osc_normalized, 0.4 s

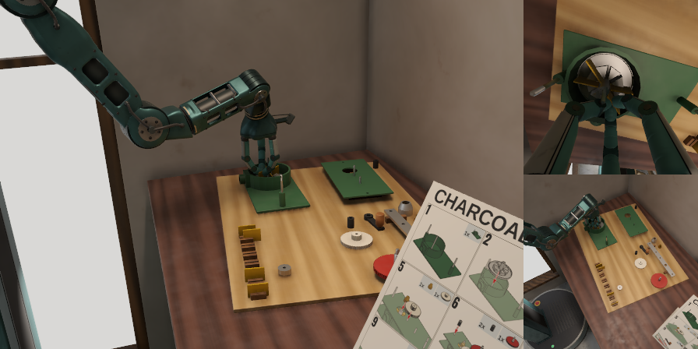R 537 168 61, 1 -1 -100, -32 -95 0, 0, tips 0 -7 152, 9 5 152, -5 3 151. Base. Camera 241 -1107 562, 21 91 -37, 97 -25 -5

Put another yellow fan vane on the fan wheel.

[0.000, 0.002, -0.018, 0.000, 0.000, 0.000, 0.92, 0.000, 0.000, 0.000, 0.000, 0.000, 0.000, 0.000, 0.000, 0.000, 0.000, 0.000, 0.000]
